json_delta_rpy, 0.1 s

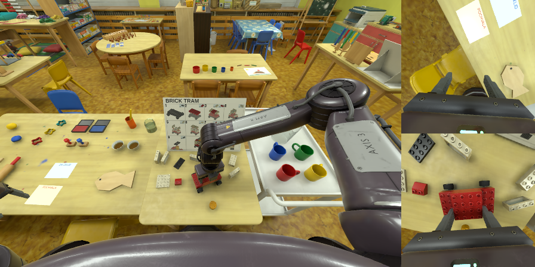R 367 -36 68, -1 0 -100, 36 -93 0, 62. L 266 764 60, 1 2 -100, 84 -55 0, 75. Base. Head -1 50. Camera 131 3 668, 64 -1 -77, -1 -100 0

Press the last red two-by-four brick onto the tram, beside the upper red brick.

{"right": {"grip": 0.69}}
